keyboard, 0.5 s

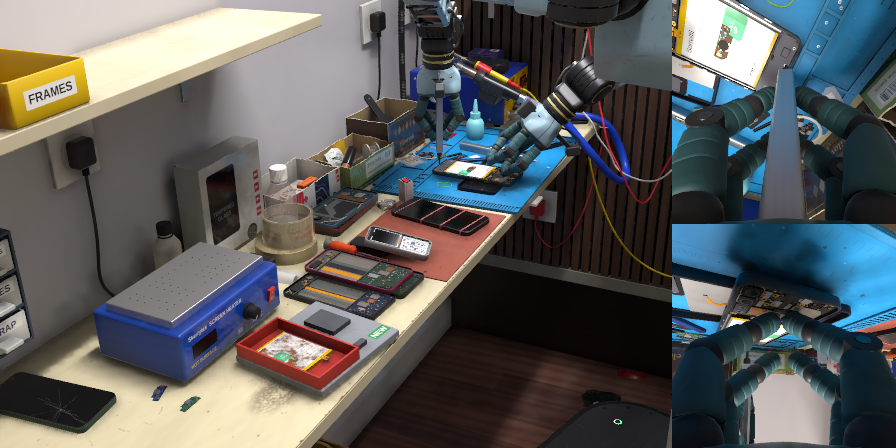R 277 603 1544, -71 70 6, -8 1 -100, 1, tips 18 -10 129, 19 7 128, -19 11 130, -19 -11 130. L 174 561 1629, 2 100 7, -100 2 9, 7, tips 19 13 131, 19 -10 131, -19 -5 130, -19 5 130. Base. Camera 645, -2 42 91, 100 5 0

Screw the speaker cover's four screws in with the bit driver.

R> z26 thumb 1 -5 1 index 0 7 1 L> a10 f6 s3 q32 x7
